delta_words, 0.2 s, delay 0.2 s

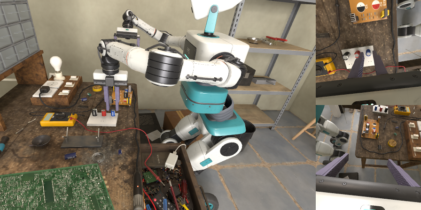R -172 319 1128, 4 79 -61, -100 0 -6, 128. L -162 429 670, 0 100 0, 100 0 8, 28. Base. Camera 486, 5 51 86, 100 -9 0

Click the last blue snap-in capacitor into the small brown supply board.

R right 0 open 1 L down 25 tipaway 0 B500500500
